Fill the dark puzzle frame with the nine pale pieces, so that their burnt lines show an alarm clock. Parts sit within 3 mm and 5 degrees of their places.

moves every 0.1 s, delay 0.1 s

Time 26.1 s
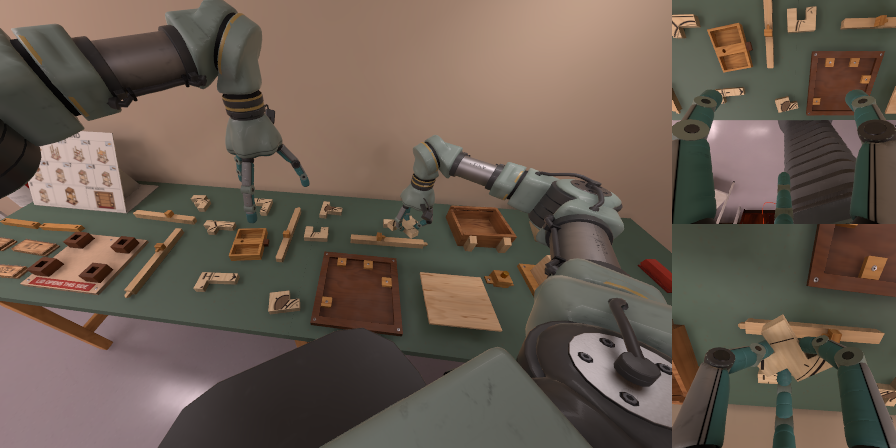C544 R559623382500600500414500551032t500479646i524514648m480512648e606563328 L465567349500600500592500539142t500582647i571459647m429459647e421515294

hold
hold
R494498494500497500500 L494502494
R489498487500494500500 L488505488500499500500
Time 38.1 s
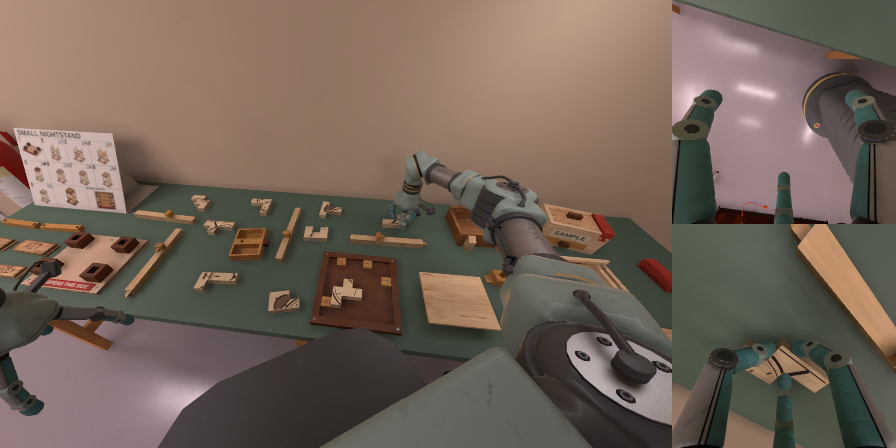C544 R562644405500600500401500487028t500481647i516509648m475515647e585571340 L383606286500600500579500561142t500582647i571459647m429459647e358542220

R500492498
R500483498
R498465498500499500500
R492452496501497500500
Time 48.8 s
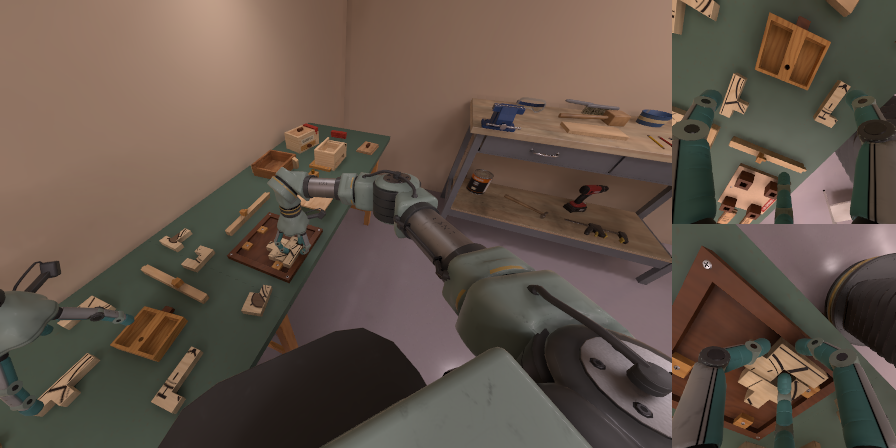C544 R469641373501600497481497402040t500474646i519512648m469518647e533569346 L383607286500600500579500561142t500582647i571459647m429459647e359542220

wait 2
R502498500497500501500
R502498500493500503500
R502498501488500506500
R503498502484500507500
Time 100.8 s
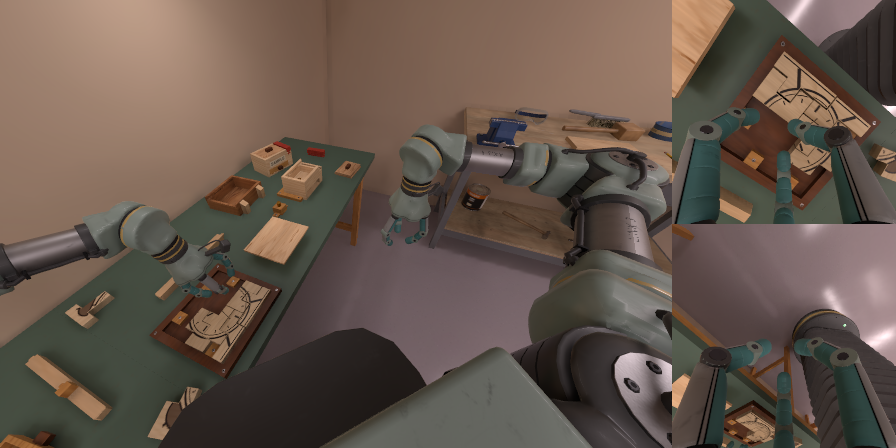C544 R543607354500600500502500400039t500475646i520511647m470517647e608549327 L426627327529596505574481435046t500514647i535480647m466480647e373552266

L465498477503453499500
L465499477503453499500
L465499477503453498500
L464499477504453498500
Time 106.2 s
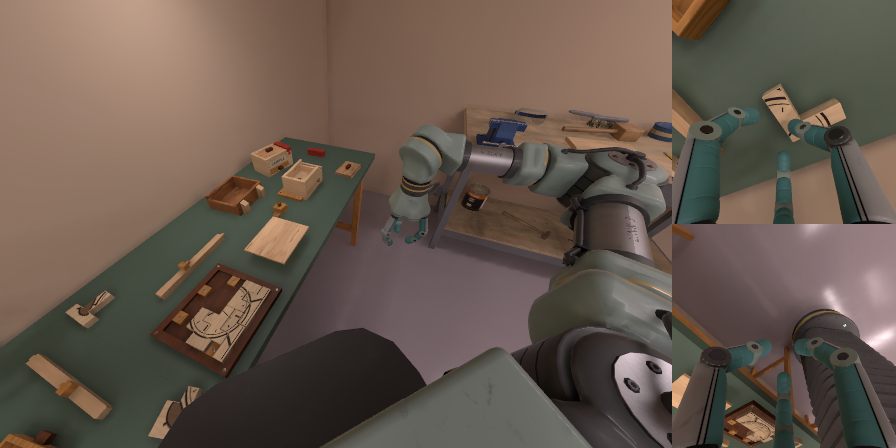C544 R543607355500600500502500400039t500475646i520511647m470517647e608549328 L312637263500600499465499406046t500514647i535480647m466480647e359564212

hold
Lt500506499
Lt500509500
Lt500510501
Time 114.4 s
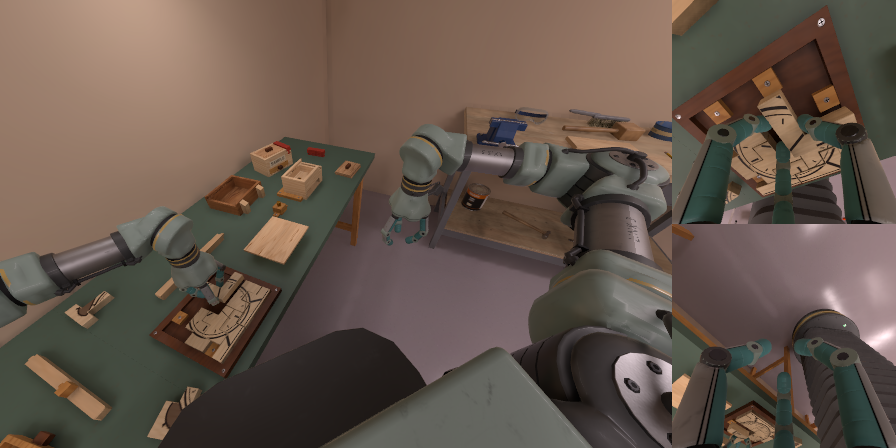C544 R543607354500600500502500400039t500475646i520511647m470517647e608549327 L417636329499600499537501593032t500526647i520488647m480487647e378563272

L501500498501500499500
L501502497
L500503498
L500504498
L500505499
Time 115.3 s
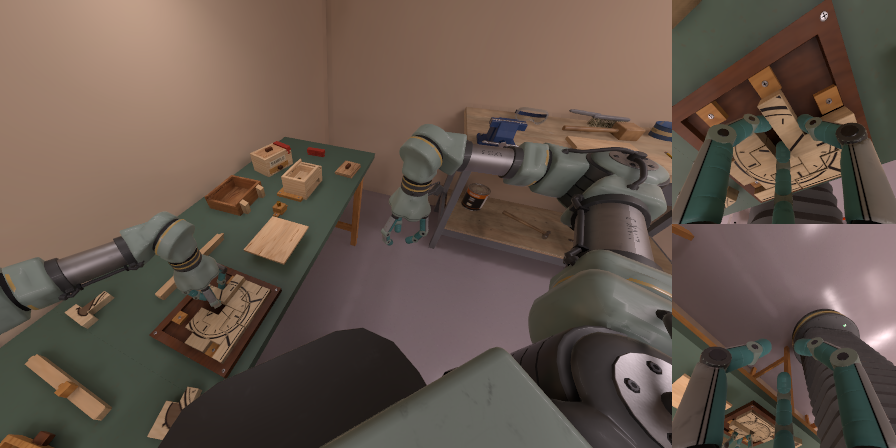C544 R543607354500600500502500400039t500475646i520511647m470517647e608549327 L418639329500600500537500593032t500526647i520488647m480487647e378565272

L501504499
L500504499
L500504499
L500505499
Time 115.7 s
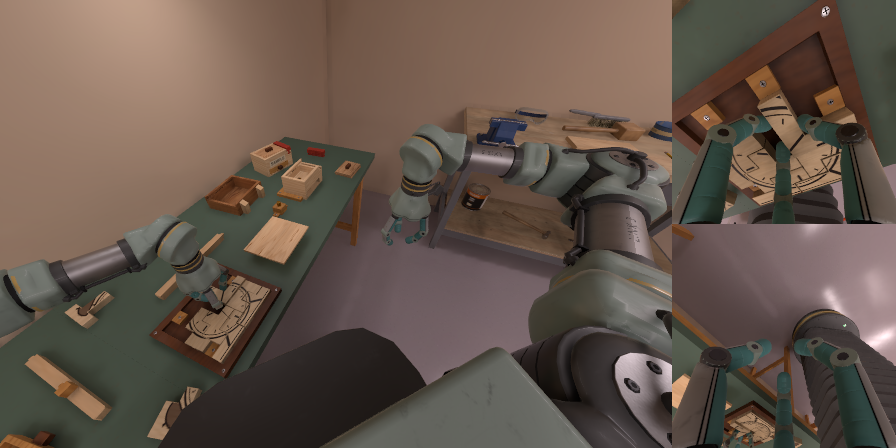C544 R543607354500600500502500400039t500475646i520511647m470517647e608549327 L418640329500600500537500593032t500526647i520488647m480487647e378566272

hold
L500502499
hold
hold
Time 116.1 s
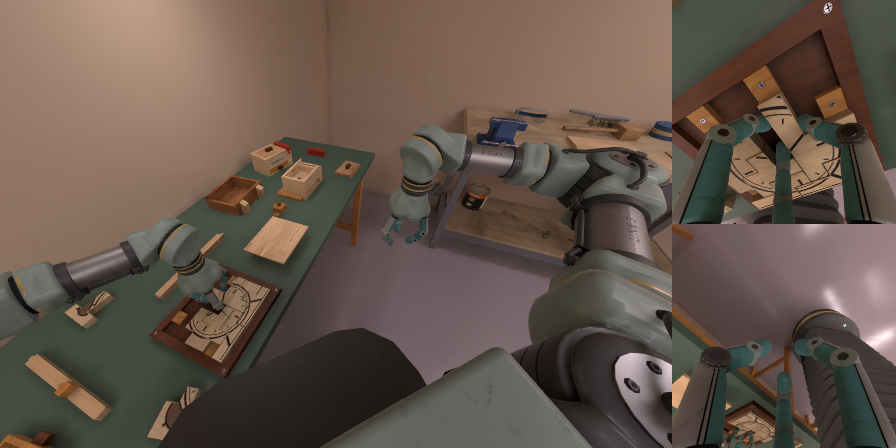C544 R543607354500600500502500400039t500475646i520511647m470517647e608549327 L418642329500600500537500593032t500526647i520488647m480487647e379567272

hold
Lt500509500i506497500m494497500
Lt500508499i505497499m495497499
hold
Lt500505499i506496499m494497499
Lt500501500i505497500m494497500
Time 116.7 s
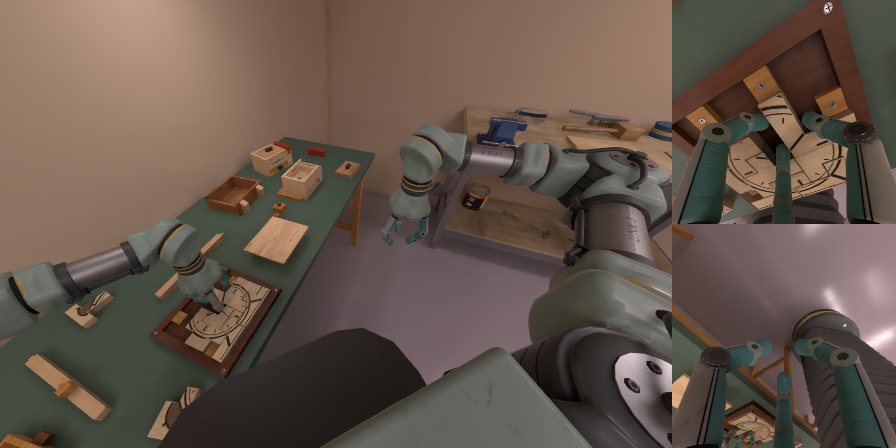C544 R543607354500600500502500400039t500475646i520511647m470517647e608549327 L418642329500600500537500593043t500533646i524485646m476485646e379568272

Lt500499501i504498501m495498501
Li502500501
hold
Lt500499500m499500501
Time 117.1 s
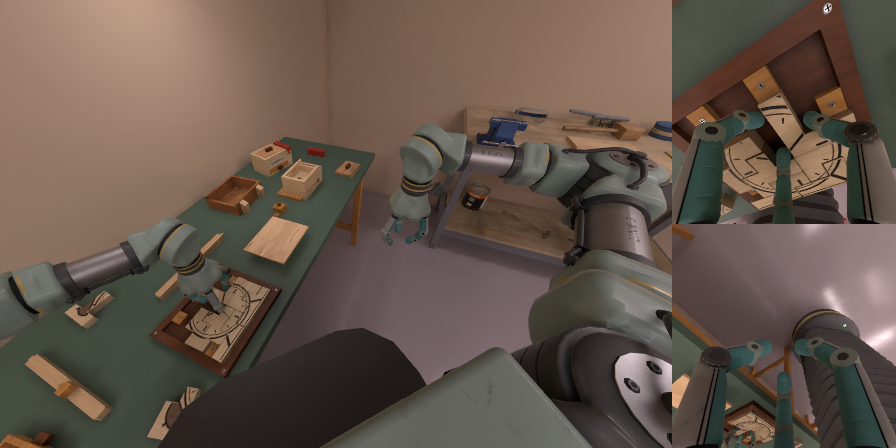C544 R543607354500600500502500400039t500475646i520511647m470517647e608549327 L418642329500600500537500593051t500533647i529483647m471483646e379568272

Lm499501501
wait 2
L500491499
L500482497m499500499
L498466489m500500499
L495455477
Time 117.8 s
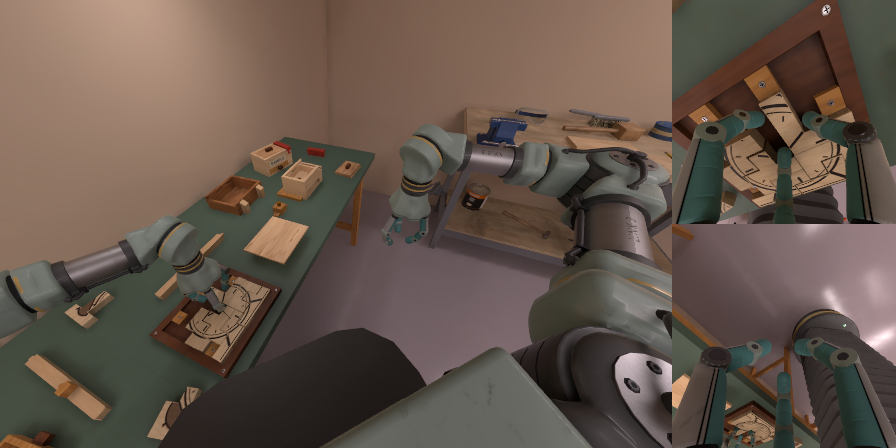C544 R543607354500600500502500400039t500475646i520511647m470517647e608549327 L418640329500600500537500593050t500533647i529483647m470484647e379566272

L489458456500501500500
L484469436500503500500
L481483422
L480492417499504500500
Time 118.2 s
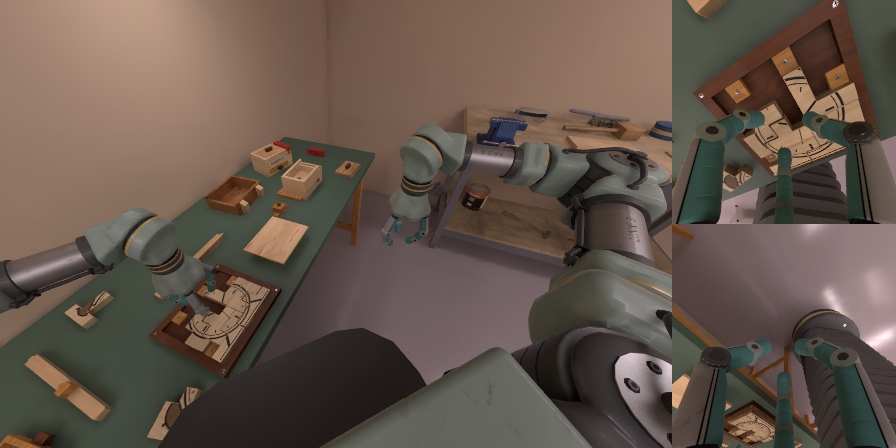C544 R543607354500600500502500400039t500475646i520511647m470517647e608549327 L415628318500600500538500593050t500533647i529483647m470484646e371559263

L481497419499504500500
L483499425
L487499440500503500500
L491499457
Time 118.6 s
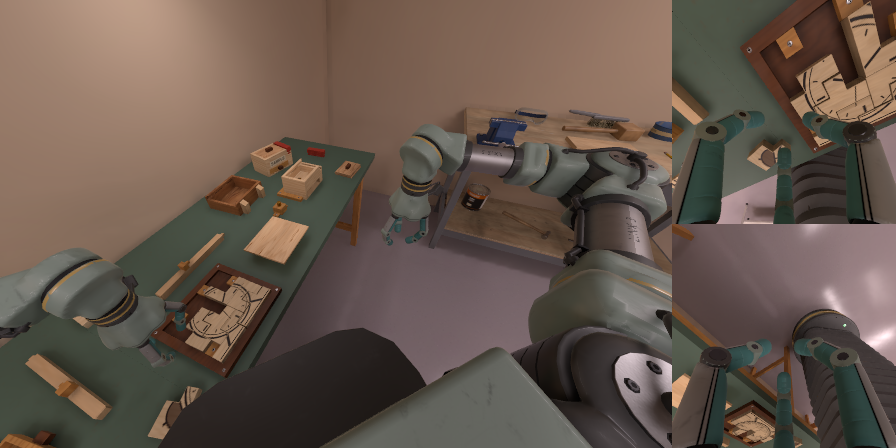C544 R543607355500600500502500400039t500475646i520511647m470517647e608549328 L409626293500600500542500591050t500533647i529483647m470484646e362557242

L495499476
hold
L499499496499500500500
hold
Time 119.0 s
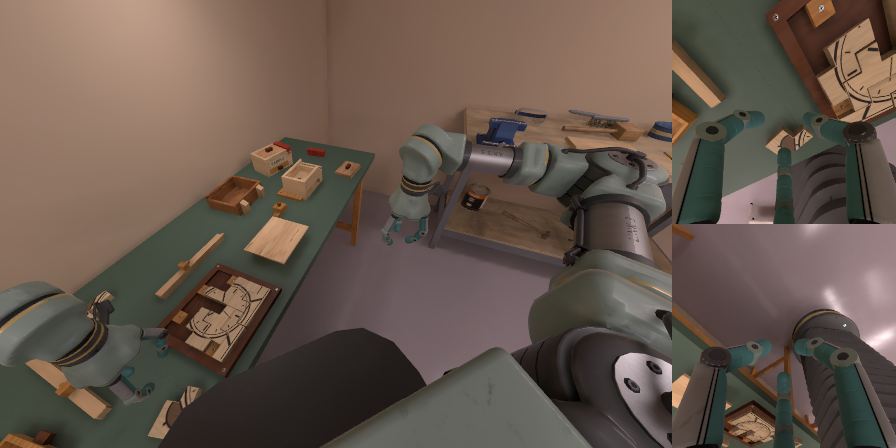C544 R543607355500600500502500400039t500475646i520511647m470517647e608549328 L407626282500600501543499590050t500533647i529483647m470484646e359557232

hold
hold
B501498503
B503494510
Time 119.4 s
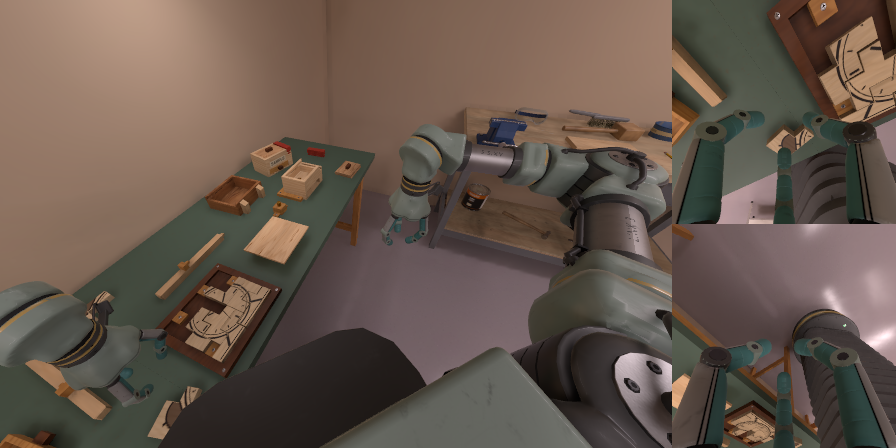C544 R543607355500600500502500400039t500475646i520511647m470517647e608549328 L407626282500600500543500590050t500533647i529483647m470484646e359557231

B506487522
B509480534
B512474545
B515468554
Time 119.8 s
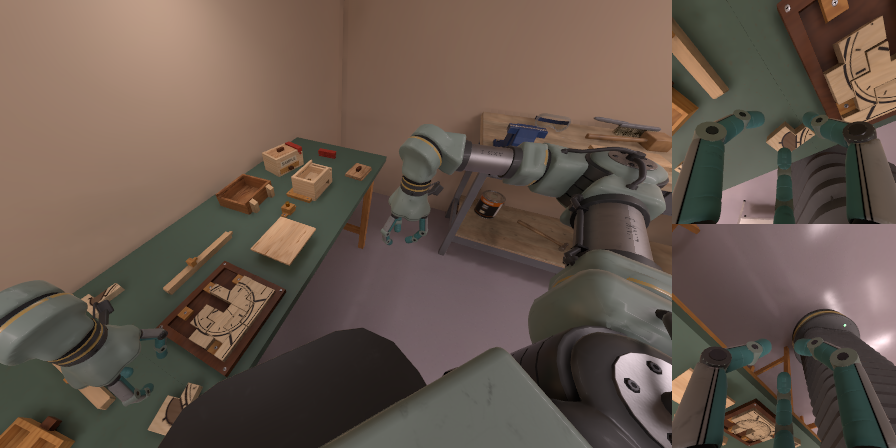C544 R543606355500600500502500400039t500475646i520511647m470517647e609549326 L407626282500600500543500590050t500533647i529483647m470484646e359557234

B518464562
B520460569
B522457575
B523455579
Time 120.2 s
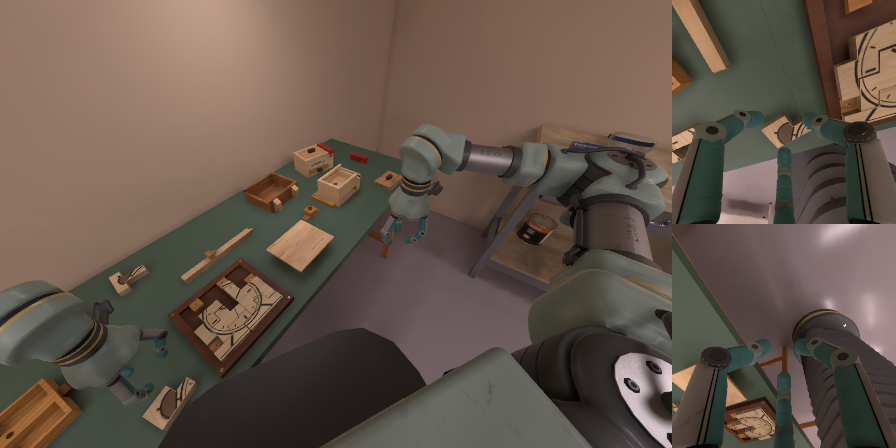C544 R543607355500600500502500400039t500475646i520511647m470517647e609549323 L407626282500600500543500590050t500533647i529483647m470484646e357557234

B524454581
B523454581
B523455579
B522457575
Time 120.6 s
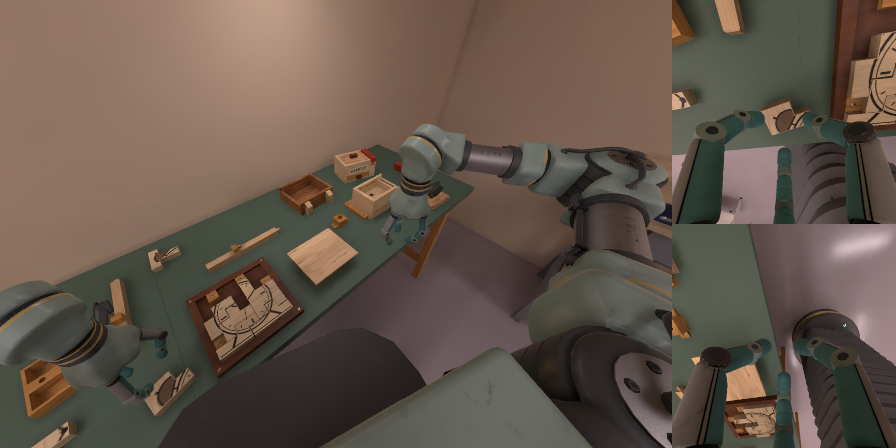C544 R543607355500600500502500400039t500475646i520511647m470517647e609549323 L407626282500600500543500590050t500533647i529483647m470484646e357557234

B520459570
B518463563
B516468555
B513474545
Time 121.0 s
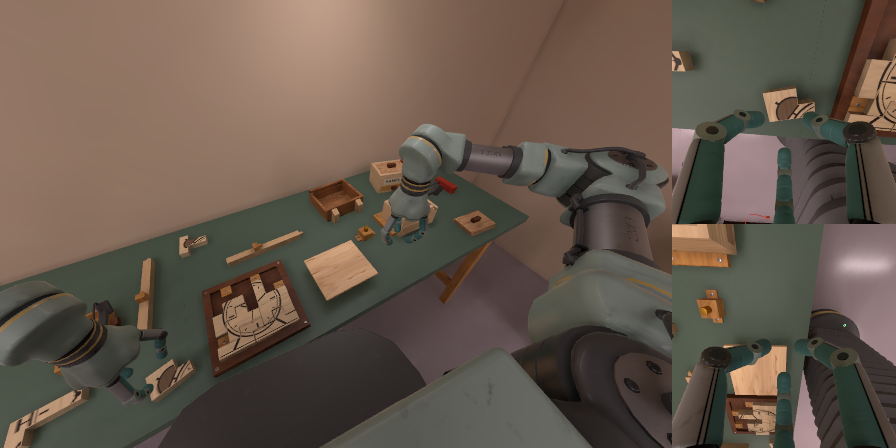C544 R543607354500600500502500400039t500475646i520511647m470517647e608549324 L407626282500600500543500590050t500533647i529483647m470484646e357557233

B509480535
B506487524
B503494512
hold
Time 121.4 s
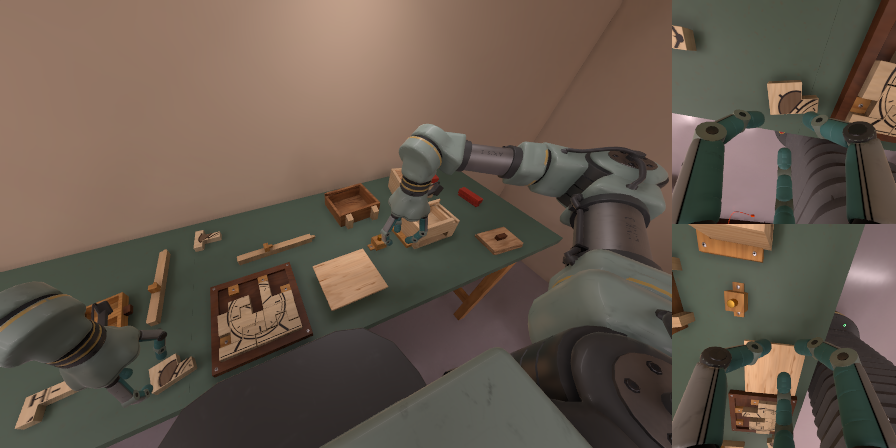C544 R542607354500600500502500400039t500475646i520511647m470517647e608549326 L407626281500600500543500590050t500533647i529483647m470484646e358556231

hold
hold
hold
L499503501t500502500i501500500m500499500
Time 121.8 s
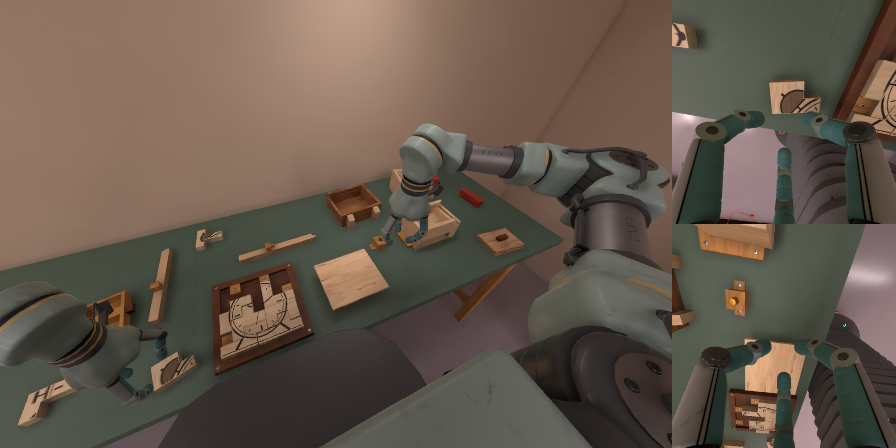C544 R543606355500600500502500400039t500475646i520511647m470517647e608549328 L407626282500600500543500590050t500533647i529483647m470484646e359557232

L498508501t500506500i504498500m496497500
L497518500500501500500
L497525499
L498526499
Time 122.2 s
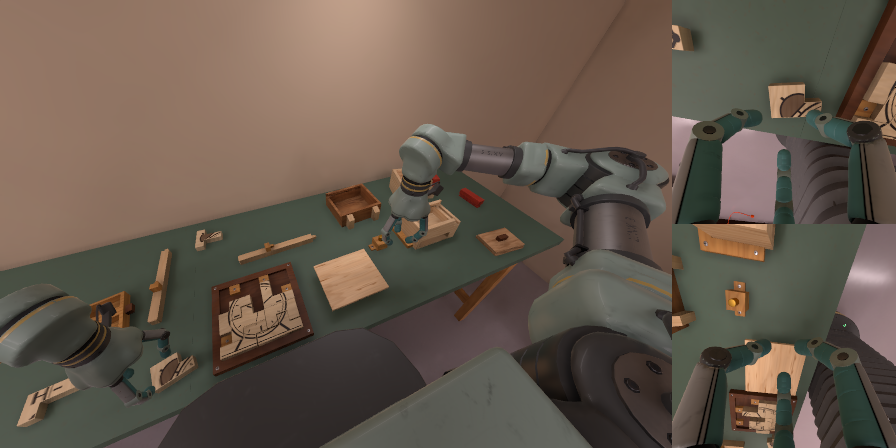C544 R543607355500600500502500400039t500475646i520511647m470517647e608549328 L406629282500600500543500590059t500538647i532482647m467481647e359558231

L499521499
L500513499
hold
hold
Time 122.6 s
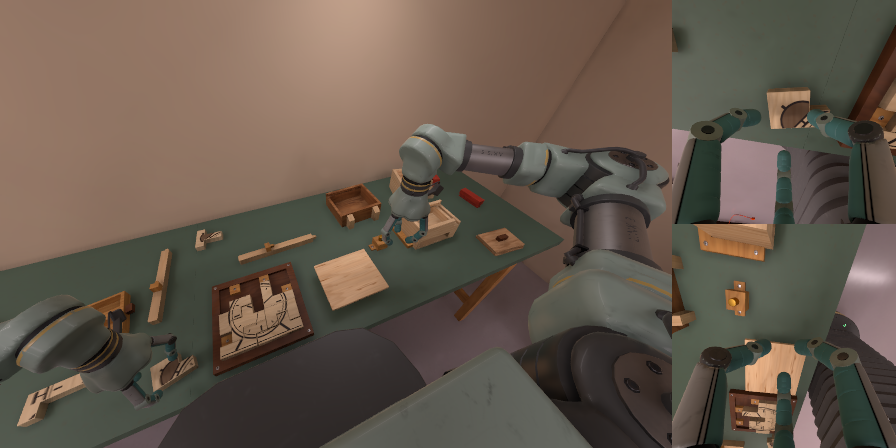C544 R543607355500600500502500400039t500475646i520511647m470517647e608549328 L406636282500600500544500590060t500538647i533481647m467481647e359561232

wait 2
Lt500515500i498501500m506504500
hold
Lt500515500m506504501
Lm507503500
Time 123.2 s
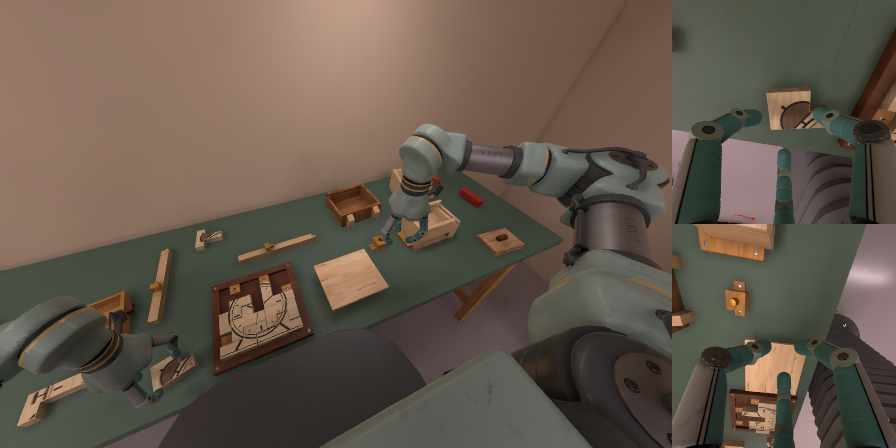C544 R543607355500600500502500400039t500475646i520511647m470517647e608549328 L406636282500600500544500590064t500549647i532482647m470483647e359562232

Lm505503500
hold
hold
hold
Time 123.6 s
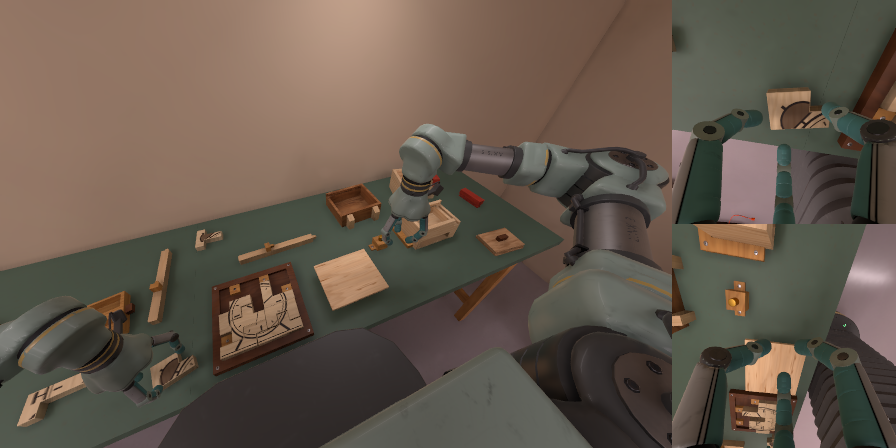C544 R543607355500600500502500400039t500475646i520511647m470517647e608549328 L406636282500600500544500590063t500556647i531482647m476487647e359562232

hold
L500502498
L500506498
L500513497
L500518498
L501518498
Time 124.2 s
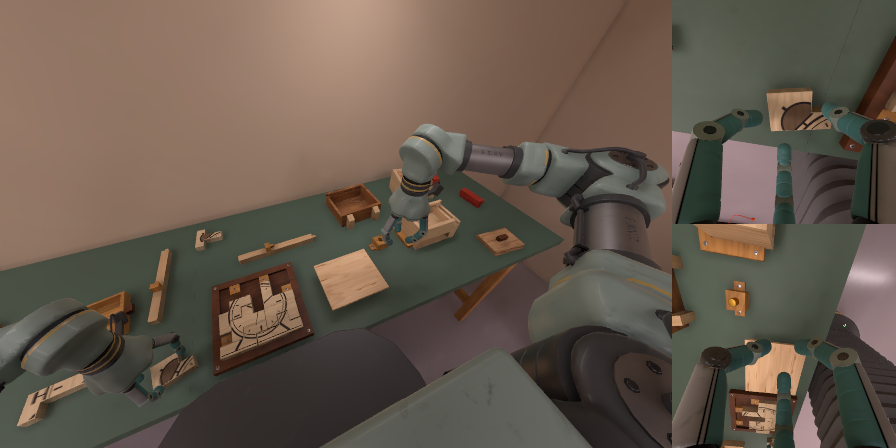C544 R543607355500600500502500400039t500475646i520511647m470517647e608549328 L406638282500600500544500590063t500556647i531482647m477487647e360563231

L501515498
L500509499
hold
hold
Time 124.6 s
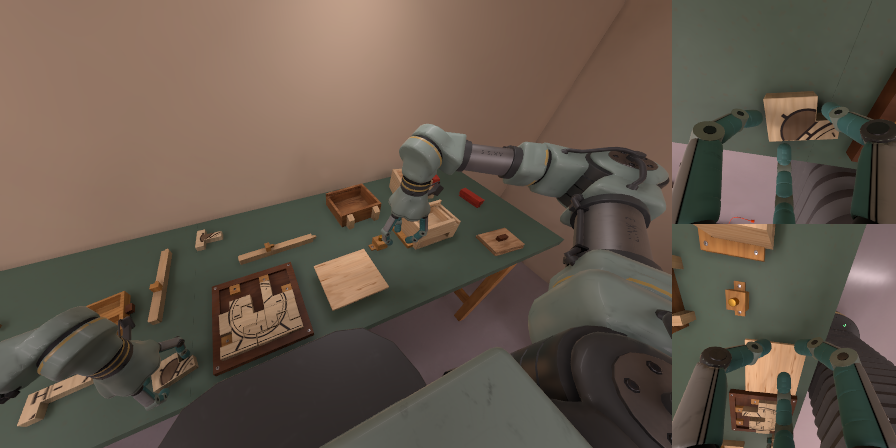C544 R543607355500600500502500400039t500475646i520511647m470517647e608549328 L406644282500600500544500590063t500556647i531482647m477487647e360566232

hold
hold
Lt500491500i494503501m505502501
hold
Li493504500m505502501
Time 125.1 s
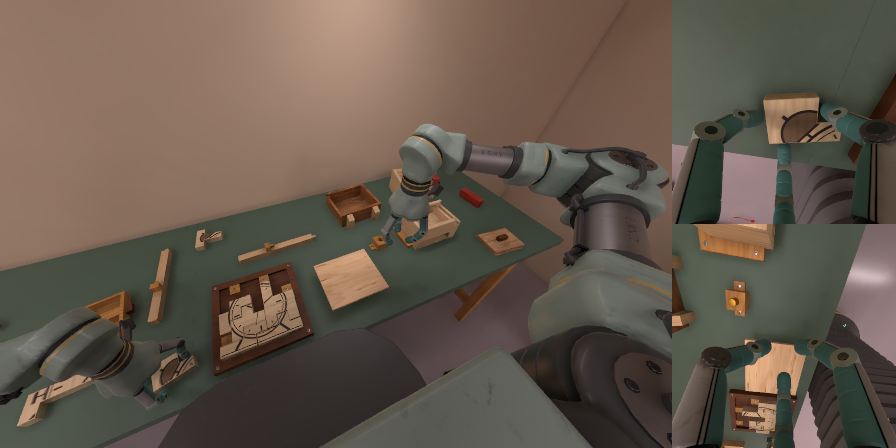C544 R543607355500600500502500400039t500475646i520511647m470517647e608549328 L406644282500600500544500590057t500552647i529483647m478488647e360566232

Li494504499m506504499
Lt500497499i492505498m506504499
Lt500496499i492506498m506504499
Lt500495498i491507497m508504498
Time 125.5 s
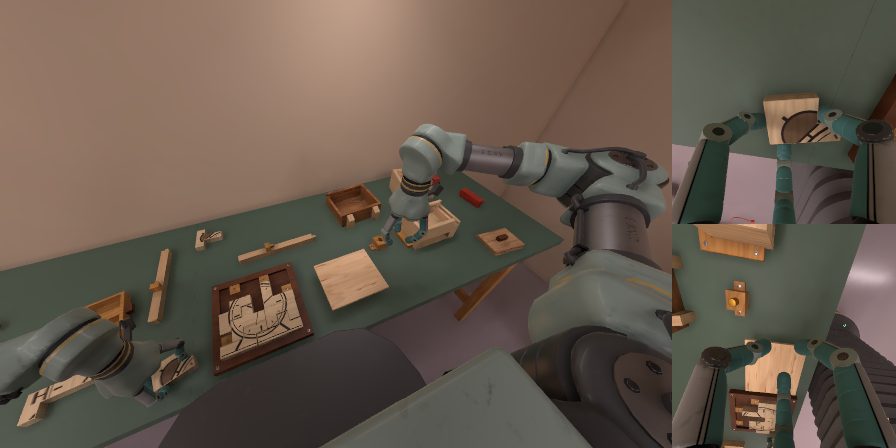C544 R543607355500600500502500400039t500475646i520511647m470517647e608549328 L406644282500600500544500590048t500549647i524485647m483490648e360566232

Lt500493499i491507497m509504497
Lt500491499i491508496m511505495
Lt500489499m511504495
hold
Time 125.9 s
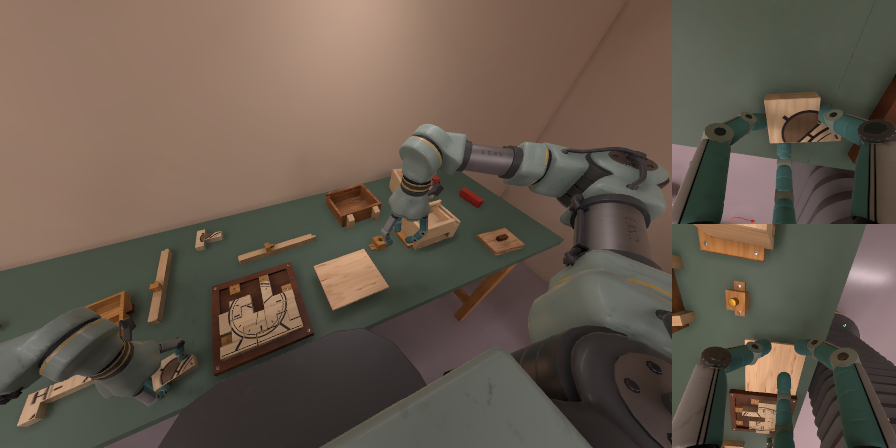C544 R543607355500600500502500400039t500475646i520511647m470517647e608549328 L406644282500600500544500590046t500549646i524486647m485491648e360566232

hold
L501491499
L501481499500501500500
L503464502500504500500
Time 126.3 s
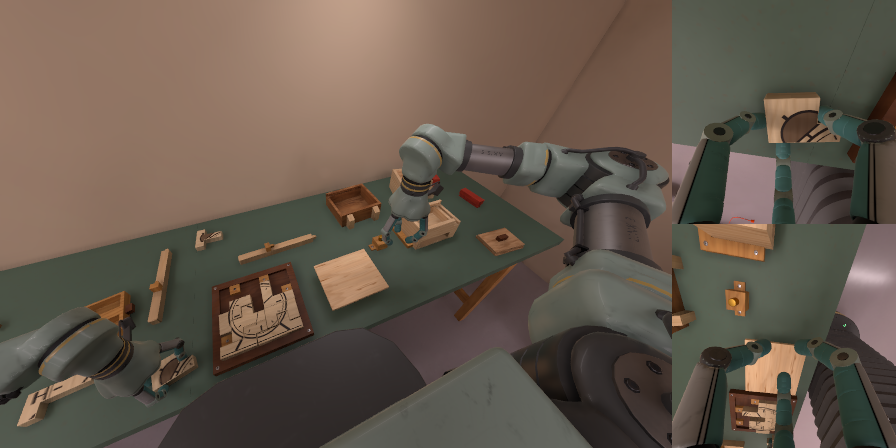C544 R543607355500600500502500400039t500475646i520511647m470517647e608549328 L406643282500600500544500590046t500548646i525486647m485490648e360566232

L507451507500510500500
L517449522500522500500
L529456538500534500500
L539471551500543501500
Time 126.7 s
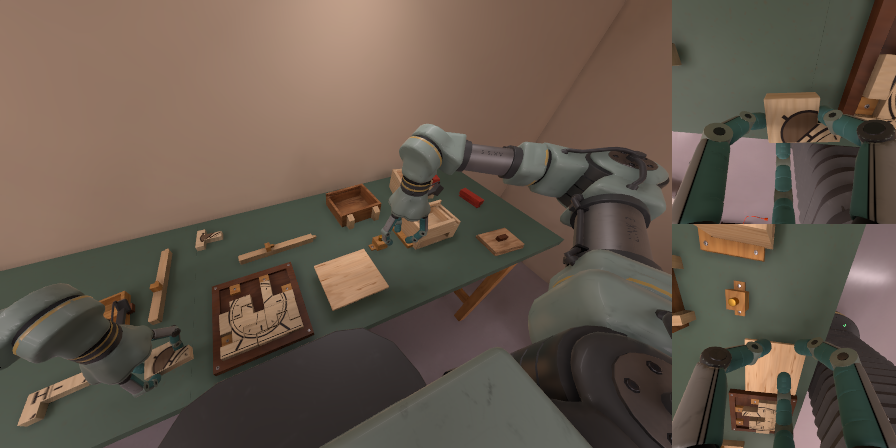C544 R543607355500600500502500400039t500475646i520511647m470517647e608549328 L409629286500600500556500583046t500548646i525486647m485490648e360559234

L544483559500547501500
L546492562500549501500
L547496562500549500500
L547498562500549500500
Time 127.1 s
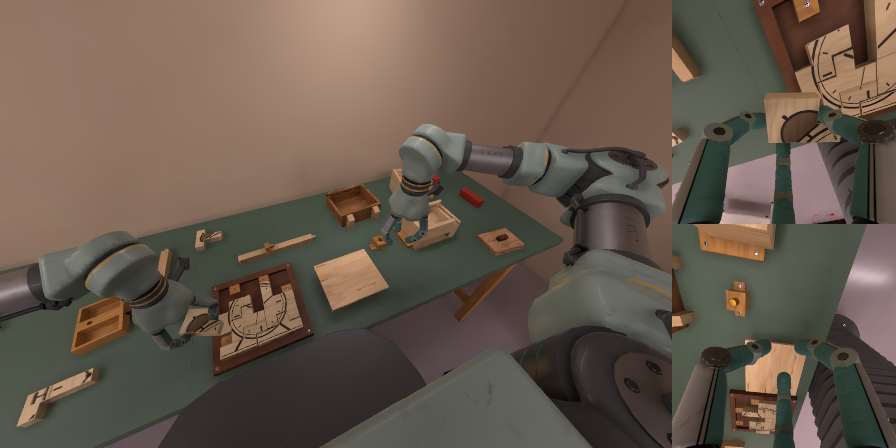C544 R543607354500600500502500400039t500475646i520511647m470517647e608549327 L422624304499600499590501544046t500548646i525486647m485490648e367554257

L547498562500549500500
L547499562500549500500
L547500563501549500500
L547504562501549500500
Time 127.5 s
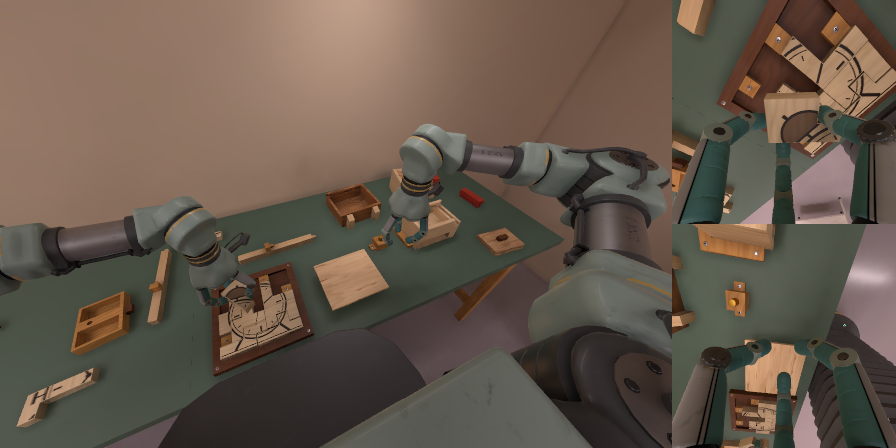C544 R543607354500600500502500400039t500475646i520511647m470517647e608549327 L437624324499600499600501491046t500548646i525486647m485490648e383550279

L545509559501548500500
L537520549500541500500
L527529535500531500500
L515530520501519500500
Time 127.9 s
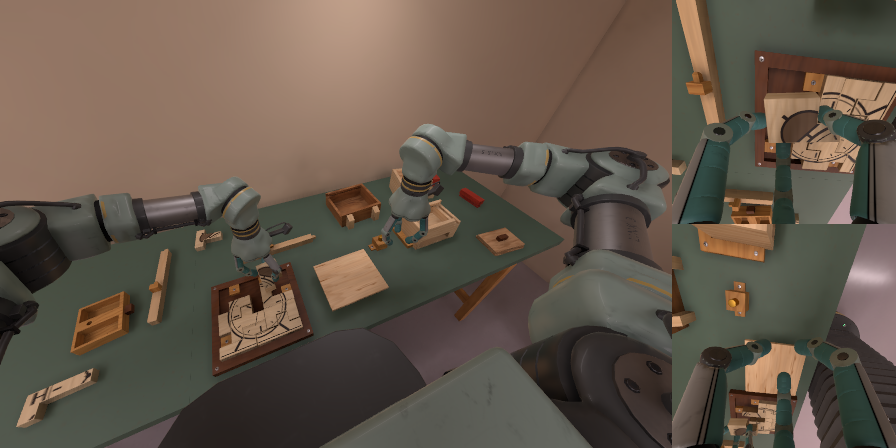C544 R543607354500600500502500400039t500475646i520511647m470517647e608549327 L451628343498600499583501445046t500548646i525486647m485490648e401549294

L506523509
L501513502
hold
hold
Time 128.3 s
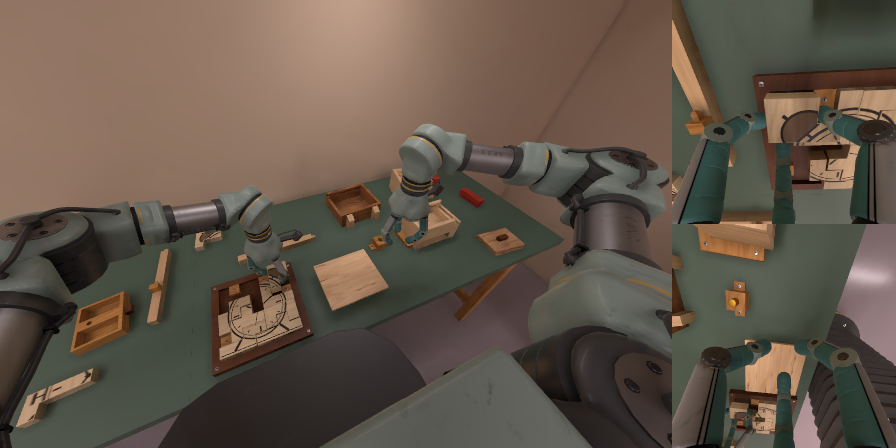C544 R543607354500600500502500400039t500475646i520511647m470517647e608549327 L453636347498600500576502435046t500548646i525486647m485490648e408555297

hold
hold
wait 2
L499499498
L499500497501498498500
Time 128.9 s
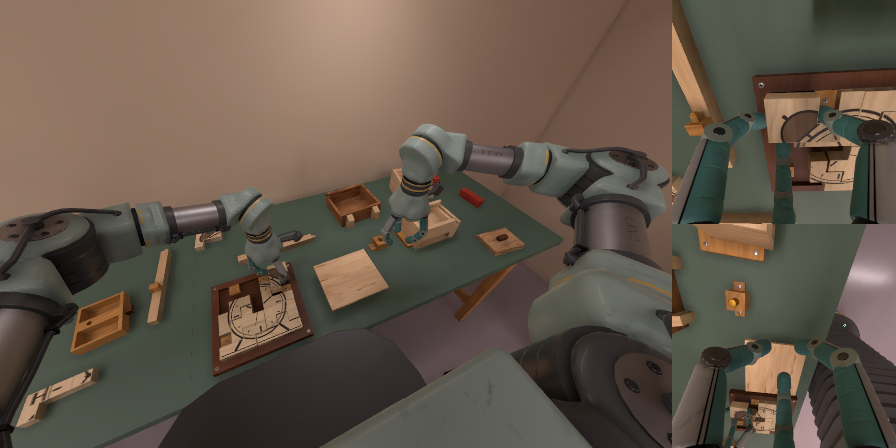C544 R543607354500600500502500400039t500475646i520511647m470517647e608549327 L453636347498600501576502435046t500548646i525486647m485490648e408555297

L499502496
L499503497501498498500
L499504498
L499504499
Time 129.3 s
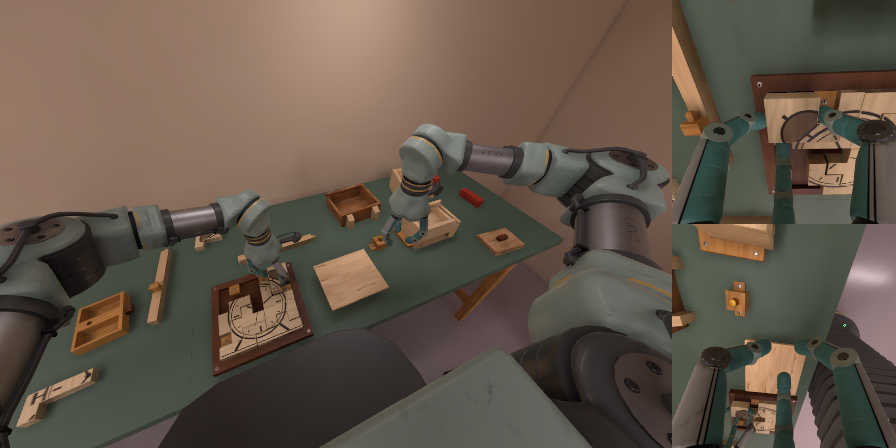C544 R543607354500600500502500400039t500475646i520511647m470517647e608549327 L453637346500600501577501436046t500548646i525486647m485490648e407556296

L499505498
L499504497
L499504497
L499504497
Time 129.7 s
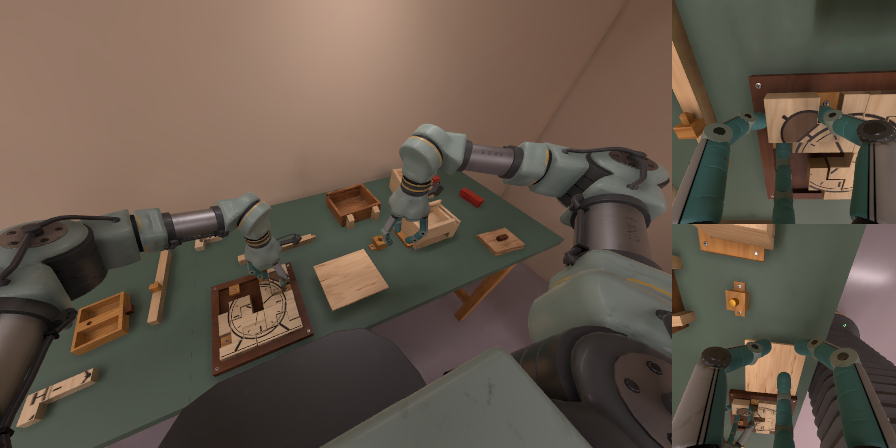C544 R543607354500600500502500400039t500475646i520511647m470517647e608549327 L453639346500600502577501437046t500548646i525486647m485490648e407558296

L499503498
L499502499
L499501499
hold
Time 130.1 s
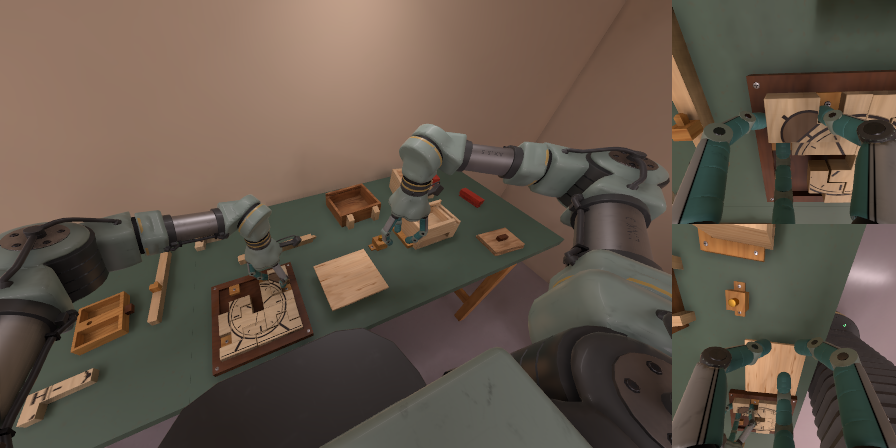C544 R543607354500600500502500400039t500475646i520511647m470517647e608549327 L453640346500600502577501437046t500548646i525486647m485490648e407559296

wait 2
Lt500510500i505497500m495497500
Lt500515499i507496500m495497499
Lt500518499
Lt500506500m495497500
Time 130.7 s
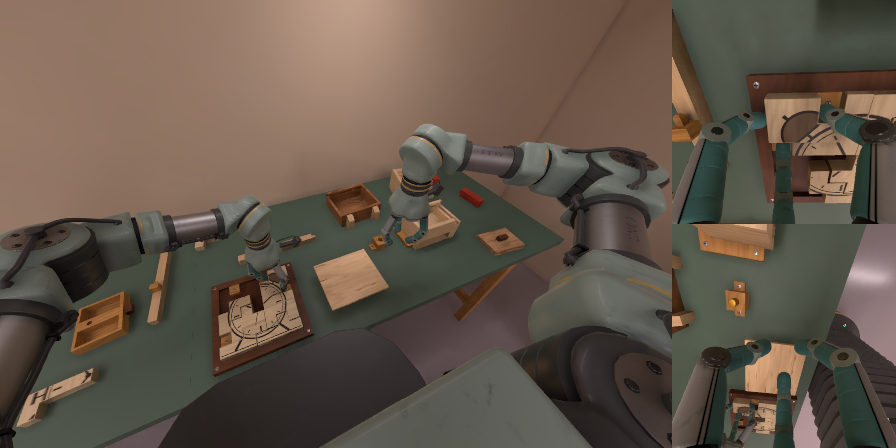C544 R543607354500600500502500400039t500475646i520511647m470517647e608549327 L453641346500600501577501437055t500555646i527484647m483489647e407559296

L500499498t500495501i500500499m497499501
Lt500491501m498500500
hold
Lt500497500i499500500
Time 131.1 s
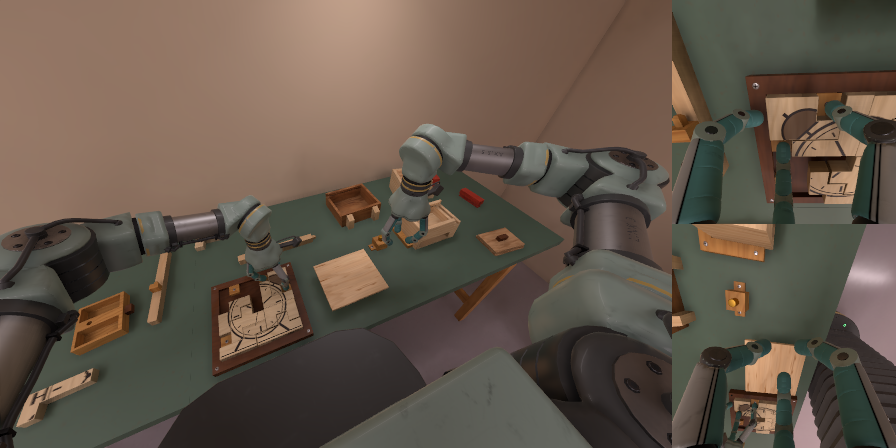C544 R543607354500600500502500400039t500475646i520511647m470517647e608549327 L453641346500600502577501437062t500557646i530483647m479487647e407559296

hold
hold
L500492499
L498483498
L493468494500498500500
